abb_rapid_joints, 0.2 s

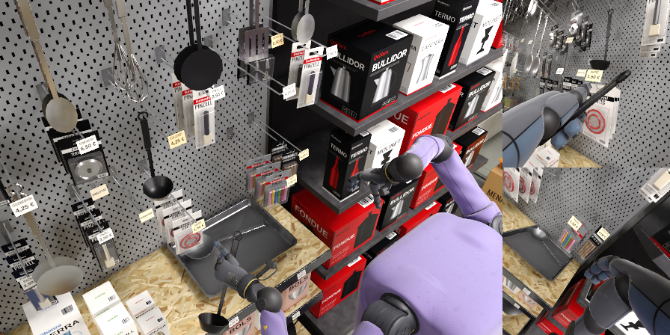R joints 132 1 -65 94 90 -115 93, 347 49 1309, 0 0 -100, 100 0 0, 83, tips 17 -11 104, 26 92 107, 7 92 107. L joints -15 68 52 129 44 -52 89, 473 484 1230, 83 -34 -44, -53 -74 -42, 0, tips 59 -82 68, 26 -20 52, 7 -20 52. Torso joints 334. Camera -182 889 2250, 59 -46 -66, -61 -79 0
T_ROB_R: MoveAbsJ [131.9,0.5,-64.6,93.6,90.3,-115.4,92.9], vmax, fine, tool0;
T_ROB_R: g_MoveTo 82.6;
T_ROB_R: Set_thumb [16.7,-10.8,104.2];
T_ROB_R: Set_index [26.3,91.8,106.6];
T_ROB_R: Set_middle [7.2,91.8,106.6];
T_ROB_L: MoveAbsJ [-15.2,68.0,51.7,128.5,44.2,-52.0,89.4], vmax, fine, tool0;
T_ROB_L: g_MoveTo 0.0;
T_ROB_L: Set_thumb [58.7,-81.6,67.8];
T_ROB_L: Set_index [26.3,-19.9,52.0];
T_ROB_L: Set_middle [7.2,-19.9,52.0];
Set_torso [334.0];

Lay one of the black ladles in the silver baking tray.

T_ROB_R: MoveAbsJ [131.8,0.6,-64.7,93.8,90.2,-115.3,93.0], vmax, fine, tool0;
T_ROB_L: MoveAbsJ [-19.2,67.0,47.4,130.0,44.2,-45.8,85.9], vmax, fine, tool0;
T_ROB_L: Set_thumb [58.2,-81.4,67.7];
T_ROB_L: Set_index [26.3,-24.2,50.2];
T_ROB_L: Set_middle [7.2,-22.8,45.4];
Set_torso [334.8];
